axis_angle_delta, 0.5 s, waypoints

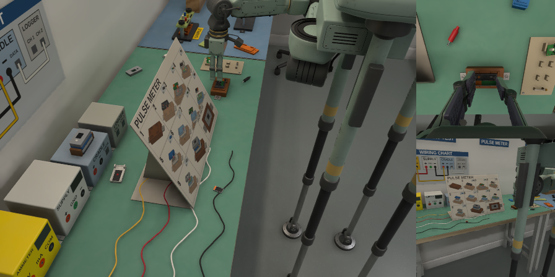R 517 -200 833, 0 -1 -100, -1 -100 1, 43. Base. Camera 330 922 1550, 14 -72 -68, -98 -20 1

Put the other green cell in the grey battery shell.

position: 0.0 0.1 -0.9; rotation: 0.59 -0.33 0.73 0.5; gripper: 3.4
base: 0.0 0.0 0.0
